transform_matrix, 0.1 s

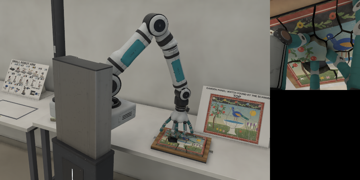R 416 -233 47, 0 1 -100, -82 -57 -1, 39, tips 0 -28 147, 90 -30 145, 16 23 147, -16 22 147, -90 -29 145. Base. Camera -769 -754 746, 77 54 -33, 59 -80 5
matrix: 0.571 -0.821 0.005 0.416 -0.821 -0.571 0.005 -0.233 -0.001 -0.007 -1.000 0.047; gripper: 0.039; thumb: 0.000 -0.028 0.147; index: 0.090 -0.030 0.145; middle: 0.016 0.023 0.147; ring: -0.016 0.022 0.147; little: -0.090 -0.029 0.145
base: 0.000 0.000 0.000

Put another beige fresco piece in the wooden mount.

matrix: 0.572 -0.821 0.004 0.417 -0.821 -0.572 0.005 -0.232 -0.002 -0.006 -1.000 0.047; gripper: 0.025; thumb: 0.000 -0.027 0.147; middle: 0.016 0.022 0.147; ring: -0.016 0.021 0.147
